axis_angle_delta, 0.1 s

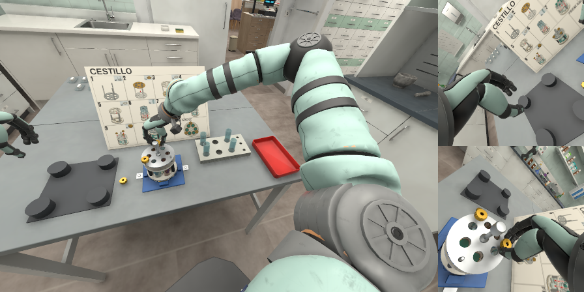R 541 -138 115, 0 0 -100, 69 73 0, 16, tips 13 25 104, 20 54 105, 6 54 105. L 587 134 203, 0 0 -100, -94 34 0, 29, tips 12 -19 104, 20 -61 105, 5 -61 105. Base. Camera 142 -52 495, 52 -47 -71, -60 -79 9

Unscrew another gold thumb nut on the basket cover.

right position: 0.1 0.0 0.0; rotation: -0.05 0.00 1.00 13.2; gripper: 0.0; thumb: 0.1 1.0 -0.3; index: -0.1 -0.4 -0.1; middle: -0.1 -0.3 -0.1
left position: 0.0 0.0 0.0; gripper: 3.0; thumb: 0.0 0.0 0.0; index: 0.0 -0.1 0.0; middle: 0.0 0.1 0.0
base: 0.0 0.0 0.0
